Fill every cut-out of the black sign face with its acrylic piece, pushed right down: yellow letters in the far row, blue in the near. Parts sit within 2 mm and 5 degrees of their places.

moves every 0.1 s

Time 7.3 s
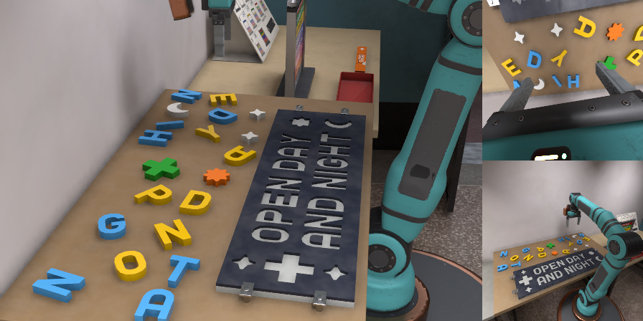C528 R489622609500600500490500401110

R501499500
B496502500
B487508500
B474516500
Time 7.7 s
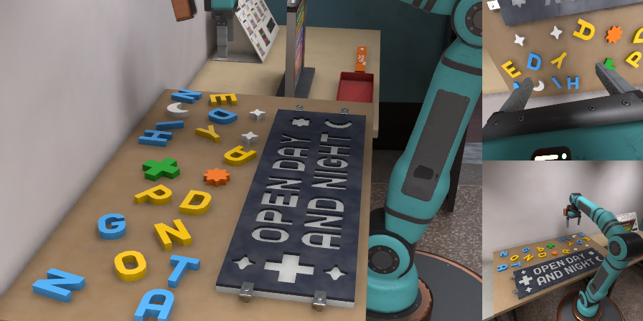C528 R492622607500600500490500401110

B463523500
B455528500
B450531500
B450531500
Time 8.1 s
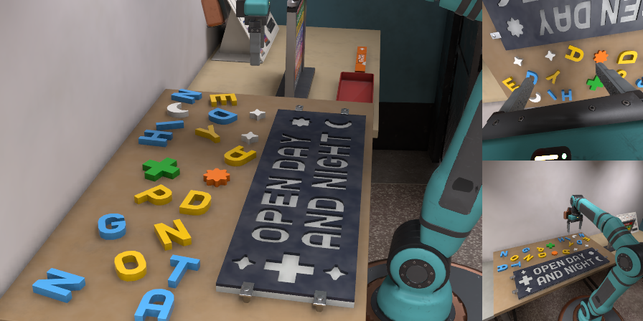C528 R511622593500600500490500401110

B454528500
B461524500
B471517500
B484510500
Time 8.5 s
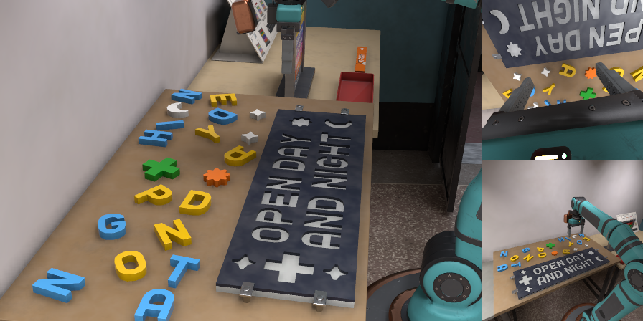C528 R525622582500600500490500401110

hold
hold
hold
hold
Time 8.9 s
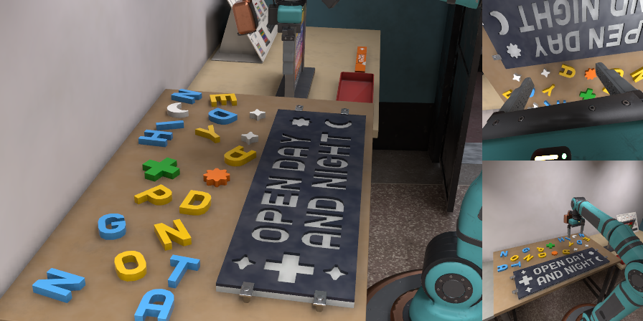C528 R525622582500600500490500401110

hold
R498503502500499500474
R493508506500497500500
R484517513500493500500
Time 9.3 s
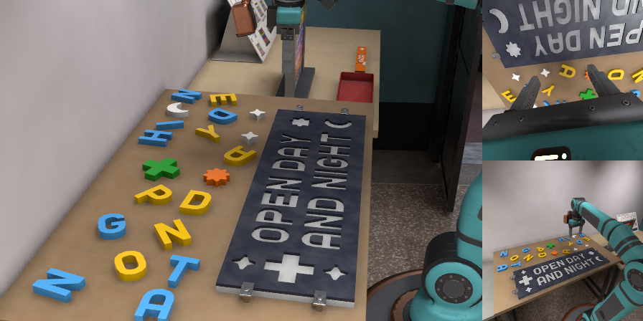C528 R524623582500600500491500400084

R476525520500489500500
R468534526500485500500
R463540531500483500500
R460544533500482500500
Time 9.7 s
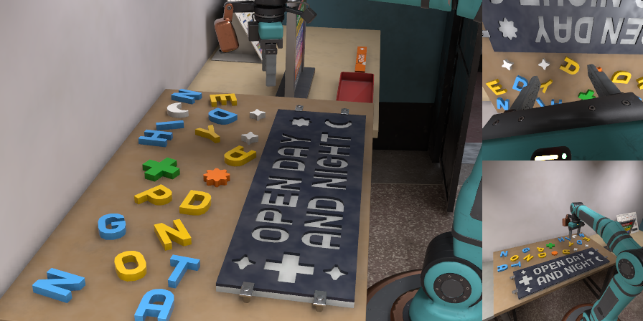C528 R513635591500600500508500400084

R458547534500481501500
R458549534500481501500
R458551534500481501500
R458553534501481500500
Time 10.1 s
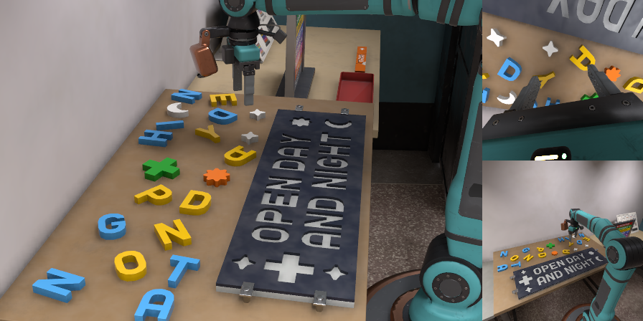C528 R499651602500600499530499405084

R459555534501482500500
R461553531501483501500
R466549527500485501500
R474538521500488501500
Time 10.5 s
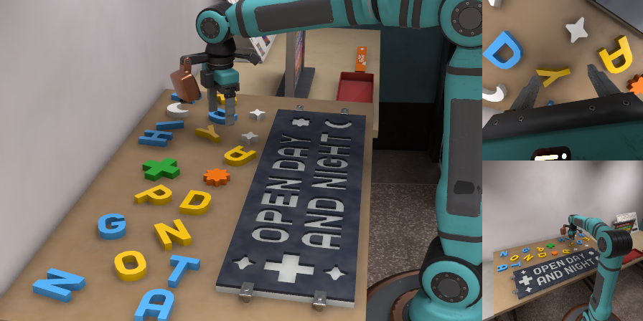C528 R486669613500600500547499412084

R483527515500492501500
R491514508
R496505503501498501500
R499501500
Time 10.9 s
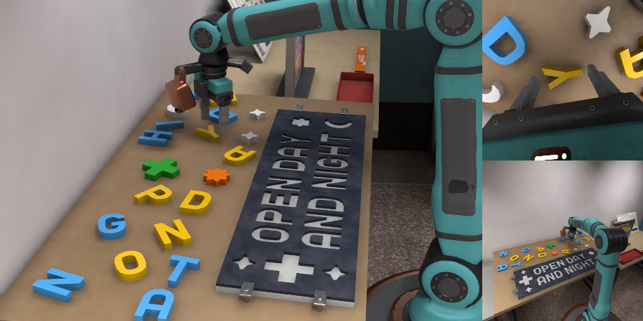C528 R482674616500600500552500415084

hold
hold
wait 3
R501497498
hold
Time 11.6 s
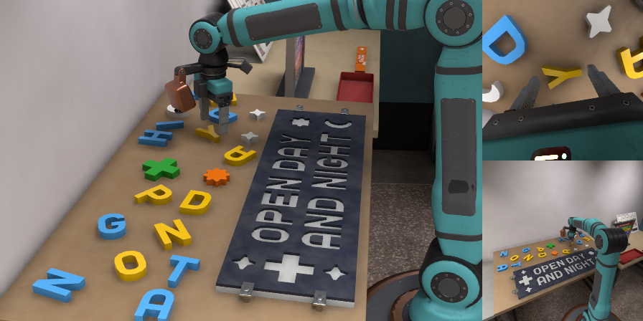C528 R482674615500600500552500415084

hold
hold
hold
R501504499
R501509499
